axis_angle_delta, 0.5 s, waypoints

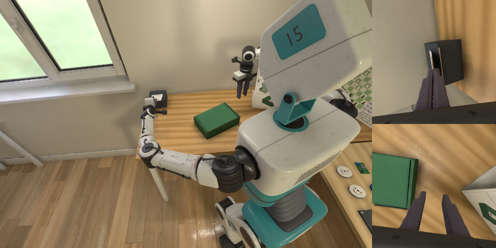R 506 -199 912, 0 0 -100, 3 -100 0, 35. L 794 263 871, 84 -38 -38, -35 16 -92, 0. Base. Camera -159 433 1648, 63 -24 -74, -45 -89 -9

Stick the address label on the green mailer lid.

right position: 0.0 0.0 0.0; rotation: -0.48 0.87 -0.16 0.1
left position: -4.7 0.1 5.2; rotation: 0.40 0.91 0.07 11.0; gripper: 0.0
base: 0.0 0.0 0.0
